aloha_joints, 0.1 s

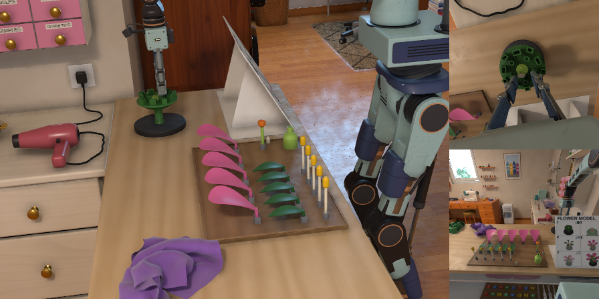R joints 7 69 -2 46 2 65 -13, 705 -90 915, 0 0 -100, 8 -100 0, 36. Torso joints 439. Base. Camera 650 1708 1527, -6 -90 -42, -99 10 -7
[0.122, 1.204, -0.029, 0.799, 0.034, 1.135, -0.231, 0.26, 0.439, 0.000, 0.000, 0.000]

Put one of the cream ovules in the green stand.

[0.122, 1.208, -0.029, 0.797, 0.034, 1.134, -0.231, 0.26, 0.439, 0.000, 0.000, 0.000]
